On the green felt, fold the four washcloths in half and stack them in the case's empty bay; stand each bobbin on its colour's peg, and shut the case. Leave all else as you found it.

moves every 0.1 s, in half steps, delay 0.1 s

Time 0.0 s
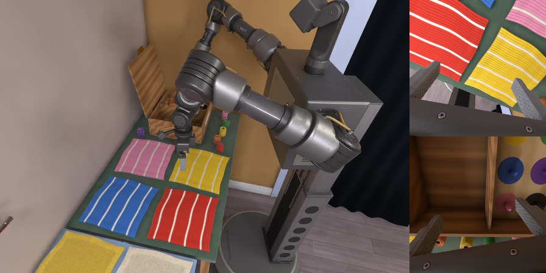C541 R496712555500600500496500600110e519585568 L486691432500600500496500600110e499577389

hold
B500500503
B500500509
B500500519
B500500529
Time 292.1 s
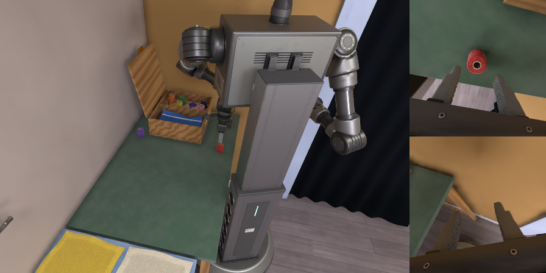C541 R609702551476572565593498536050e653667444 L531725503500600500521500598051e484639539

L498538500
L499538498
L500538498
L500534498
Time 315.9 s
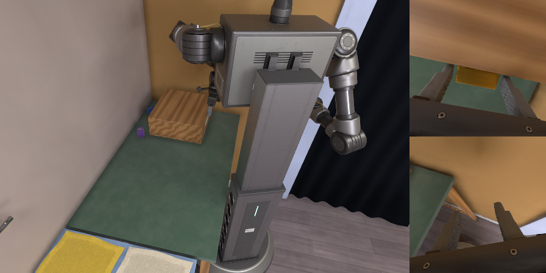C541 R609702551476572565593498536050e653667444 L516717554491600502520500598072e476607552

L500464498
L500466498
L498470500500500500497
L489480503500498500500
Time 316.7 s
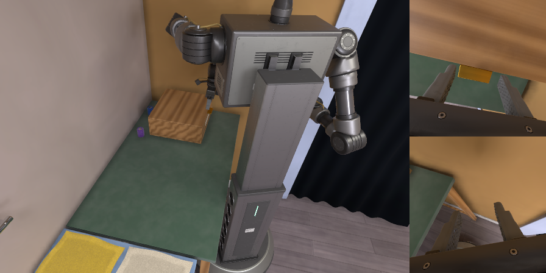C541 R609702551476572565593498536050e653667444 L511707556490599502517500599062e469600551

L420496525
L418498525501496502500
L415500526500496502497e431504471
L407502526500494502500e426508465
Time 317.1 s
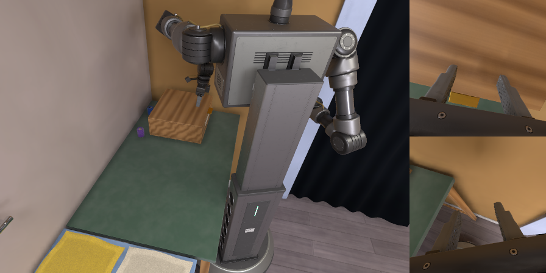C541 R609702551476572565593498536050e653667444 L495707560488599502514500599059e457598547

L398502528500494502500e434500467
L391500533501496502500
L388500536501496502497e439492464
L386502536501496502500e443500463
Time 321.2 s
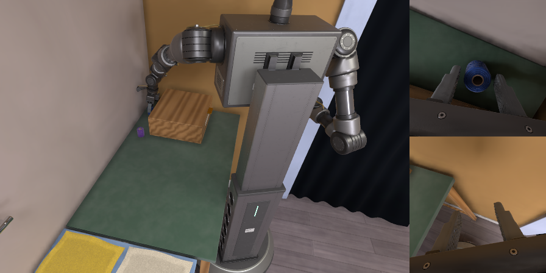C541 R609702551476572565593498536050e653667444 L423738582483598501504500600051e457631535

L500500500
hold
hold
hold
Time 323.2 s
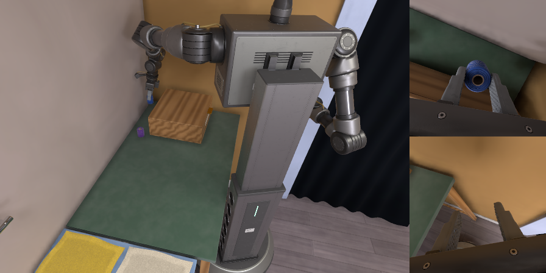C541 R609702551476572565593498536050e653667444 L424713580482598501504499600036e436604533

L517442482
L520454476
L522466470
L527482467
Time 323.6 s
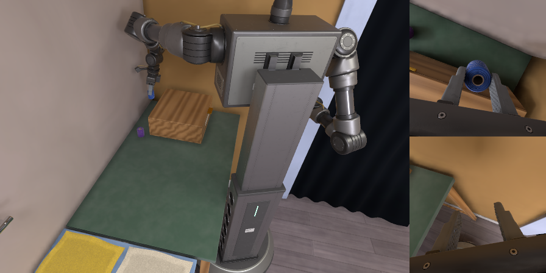C541 R609702551476572565593498536050e653667444 L428704576482598501504500600036e430595530

L528492462
L535500451
L540500440
L546500431
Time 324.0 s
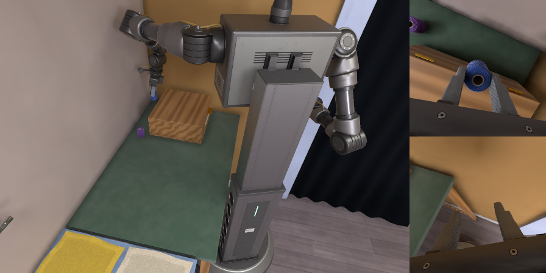C541 R609702551476572565593498536050e653667444 L434703567482598501504500600036e426594526

L550500424
L553500418e475514469
L555500413e477520469
L555502411
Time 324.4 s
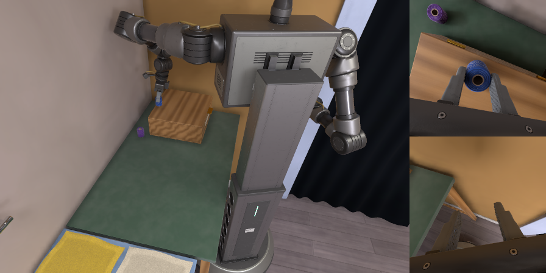C541 R609702551476572565593498536050e653667444 L444703552482598501503499600036e421595520

L557500411
L558502409
L555500413
L552500416
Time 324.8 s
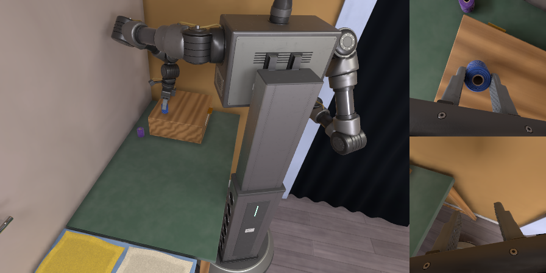C541 R609702551476572565593498536050e653667444 L455703535483598501504499600036e421598519

L547500419
L544504422e522522520
L542508424e527526525
L542512424
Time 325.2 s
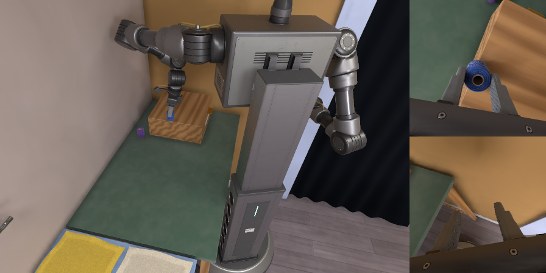C541 R609702551476572565593498536050e653667444 L463703522483598501504499600036e423602520

L541514426
L537518433
L535522443
L536530453
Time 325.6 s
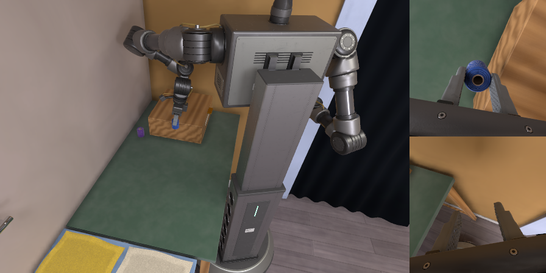C541 R609702551476572565593498536050e653667444 L471707507483598501503500600036e432612527

L536536464
L534542469
L534548471
L531554475
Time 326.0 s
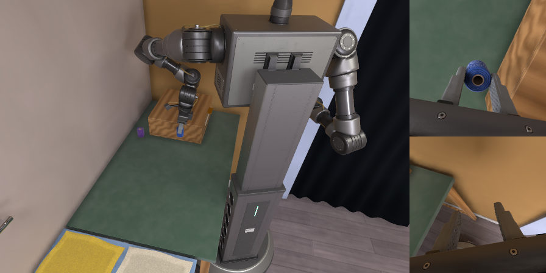C541 R609702551476572565593498536050e653667444 L478715500482598501504500600036e442623530

L530556479
L525554482
L524550485e520540486
L519546488e515532487
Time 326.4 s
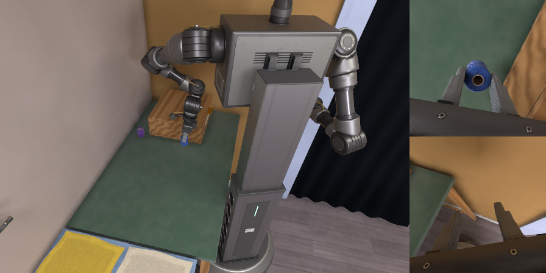C541 R609702551476572565593498536050e653667444 L483725497482598501504500600036e447634528

L516544492e510528484
L514542493e497532472
L514538495e489536462
L509534496e487532462
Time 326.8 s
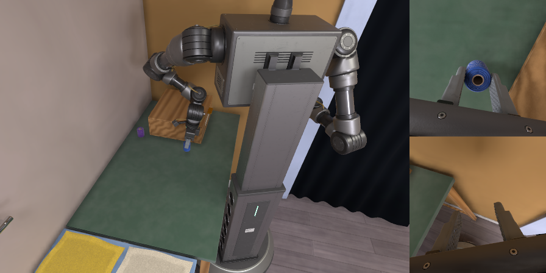C541 R609702551476572565593498536050e653667444 L486734495482598501503500600036e448640523

L505528497e488526466
L502520499e488518472
L500514500e489514477
L500506500e491506485
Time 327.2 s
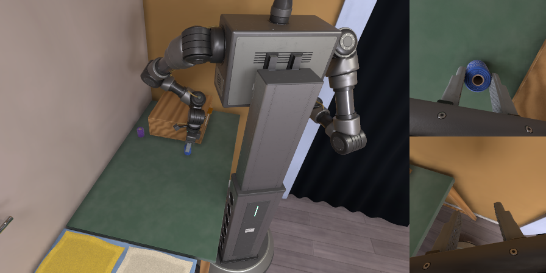C541 R609702551476572565593498536050e653667444 L487738495482598501504500600036e446644517

hold
hold
hold
L500500500500500500516
hold
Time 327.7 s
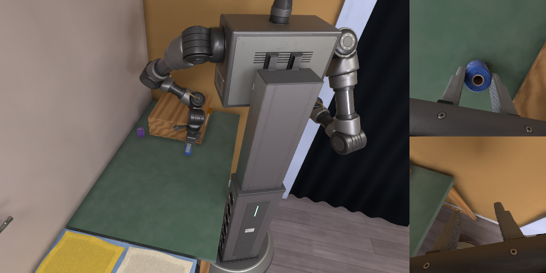C541 R609702551476572565593498536050e653667444 L487738495483598501504500600036e445644517

hold
hold
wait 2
L500490500
L498480500
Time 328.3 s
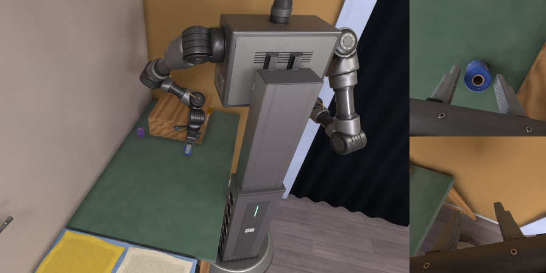C541 R609702551476572565593498536050e653667444 L487738495483598501503500600052e445644517

L498470501
L498468501
L498470501
L494476500
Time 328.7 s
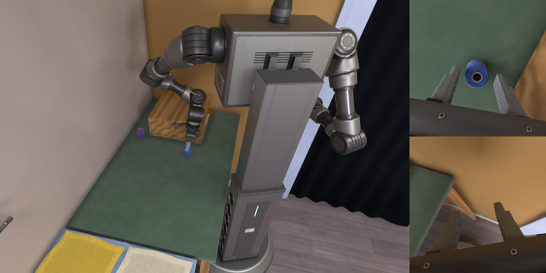C541 R609702551476572565593498536050e653667444 L486733495483599501504500600052e445642519

L483486504
L468492506500496500500
L445498513500494500500
L425498519500494500500
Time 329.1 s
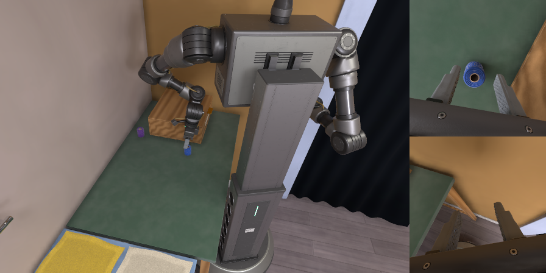C541 R609702551476572565593498536050e653667444 L482730496483598501502500600052e439638517

L409498525500496500500
L403498525500496500500
L403498527500494500500
L405498526500494500500
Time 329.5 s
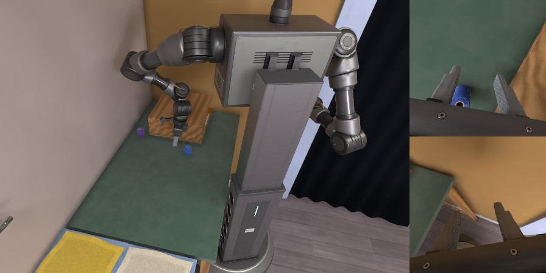C541 R609702551476572565593498536050e653667444 L465730500482598500499500600052e421627504

L411498527500494500500
L413500528500494500500
L414500532500492498500
L412500532500492500500
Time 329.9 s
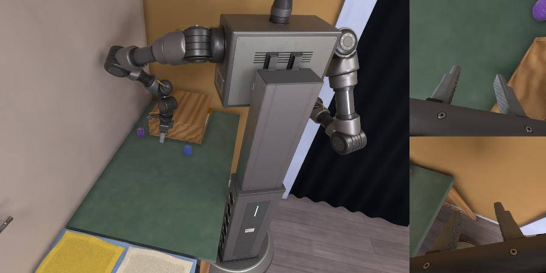C541 R609702551476572565593498536050e653667444 L448730506482598499495500600052e412618495

L416500533500492500500e477466476
L421502534502492500500e487476486
L432502533502492500500e491480494
L442500533500492500500e495488497
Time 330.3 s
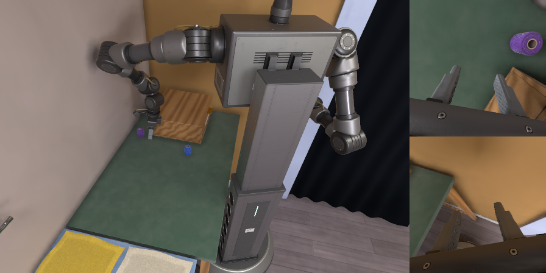C541 R609702551476572565593498536050e653667444 L432730512483598498489500599052e409613491

L455500532e499492504
L463500532
L471502532
L477502535
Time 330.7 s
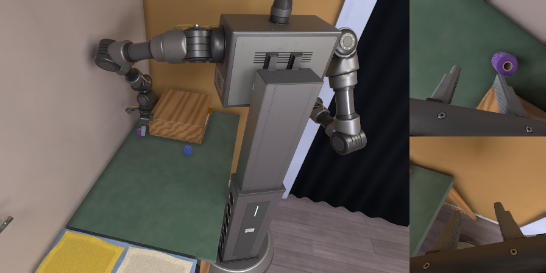C541 R609702551476572565593498536050e653667444 L423730518483599497486500599052e409612492

L481502536
L483500535
L486500530
L488500524
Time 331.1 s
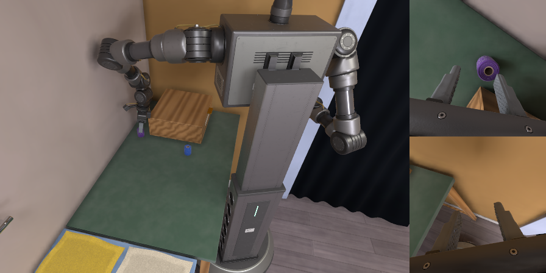C541 R609702551476572565593498536050e653667444 L419731525483598497486500599052e411612496

L493500513
L497500505
hold
hold
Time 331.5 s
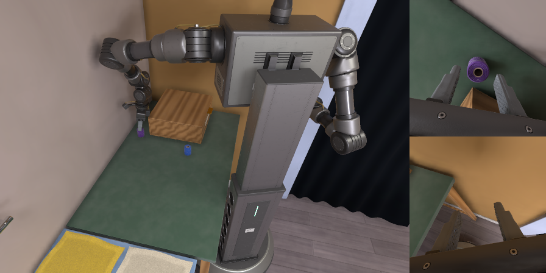C541 R609702551476572565593498536050e653667444 L418731527483599497486500599052e411612497

L500508500
L498518501
L498526501
L498526501
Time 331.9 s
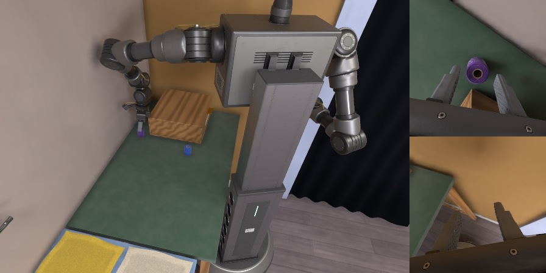C541 R609702551476572565593498536050e653667444 L418733528483598498486500599052e412614497

L500524500
L500518500
L500516500
L500512500
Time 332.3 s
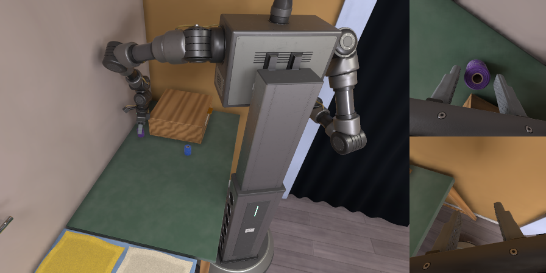C541 R609702551476572565593498536050e653667444 L418737528483598497486500599052e414617498

hold
hold
hold
L500500500500500500477
hold
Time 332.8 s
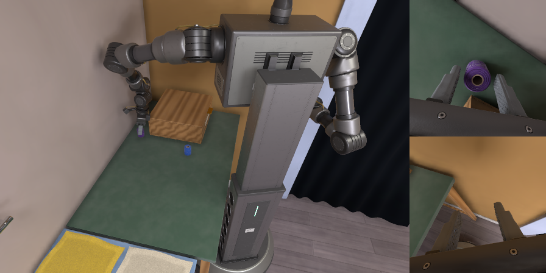C541 R609702551476572565593498536050e653667444 L418738528483598498486500599052e414618499

hold
hold
hold
hold
hold
L500500500500500500490
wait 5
L500492498
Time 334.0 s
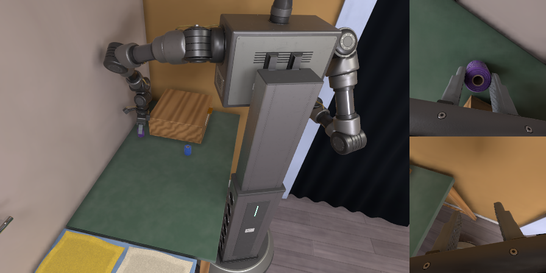C541 R609702551476572565593498536050e653667444 L418738528483599497486500599036e414618499

L501486496
L500480494
L502482492
L502484484
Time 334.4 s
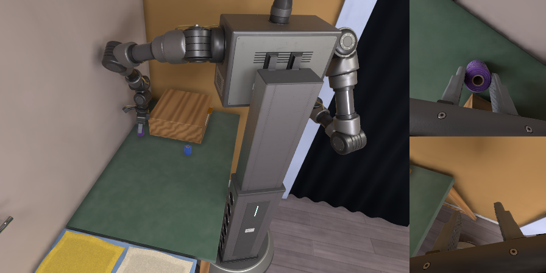C541 R609702551476572565593498536050e653667444 L418736527483598498486500599036e413616498

L505488472
L510492461
L513494454
L519496455
